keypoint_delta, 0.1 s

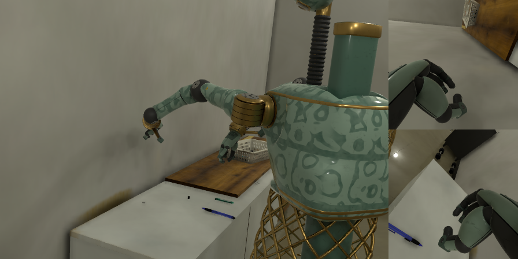R 144 389 1394, -10 99 9, -64 0 -77, 13, tips 14 21 91, 14 58 91, 5 37 62. L -148 342 1525, -44 74 51, -47 29 -83, 6, tips 15 -26 90, 15 -53 91, 5 -36 63. Camera 588, 2 19 98, 100 -8 0

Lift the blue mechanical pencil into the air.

R499523500498501496504501502t500500500i500500500m500500499 L500523500498501496502499504t500500500i500500500m500500500
